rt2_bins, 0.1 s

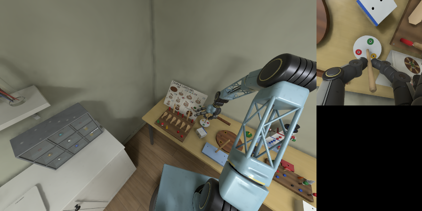R 727 -86 928, 2 5 -100, 14 99 6, 4, tips 0 -14 175, 30 115 164, 0 13 178, -30 115 164. Base. Camera 18 223 1759, 66 17 -74, 25 -97 0

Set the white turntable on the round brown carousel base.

0 127 128 130 128 128 128 255 128 128 128 128 126 129 128 128 128 128 126 129 128 128 128
